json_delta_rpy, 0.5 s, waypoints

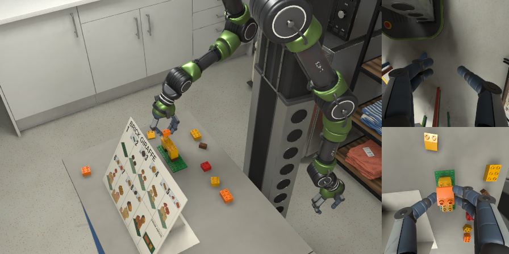R 292 -146 910, 0 0 -100, -99 -16 0, 25, tips 0 -21 144, 12 21 146, -12 21 146. L -239 262 684, -2 0 -100, -99 13 2, 46, tips 0 32 145, 12 -31 147, -12 -31 147. Base. Camera 551 972 1985, -23 -70 -68, -95 33 -2

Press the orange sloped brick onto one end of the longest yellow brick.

{"right": {"position": {"x": 1.0, "y": -0.1, "z": -21.8}, "rotation": {"roll": 0.3, "pitch": 1.5, "yaw": 1.0}, "grip": 0.08, "thumb": {"thumb_x": 0.0, "thumb_y": 25.4, "thumb_z": -11.1}, "index": {"index_x": 0.0, "index_y": -20.9, "index_z": -8.0}, "middle": {"middle_x": 0.0, "middle_y": -22.9, "middle_z": -9.0}}, "left": {"position": {"x": -0.1, "y": 0.0, "z": 0.0}, "rotation": {"roll": 0.0, "pitch": 0.1, "yaw": 0.0}, "grip": 0.36, "thumb": {"thumb_x": 0.0, "thumb_y": -0.4, "thumb_z": 0.1}, "index": {"index_x": 0.0, "index_y": 0.1, "index_z": 0.2}, "middle": {"middle_x": 0.0, "middle_y": 0.1, "middle_z": 0.2}}, "base": {"forward": 0.1, "left": 0.0, "turn_left": 0.0}}
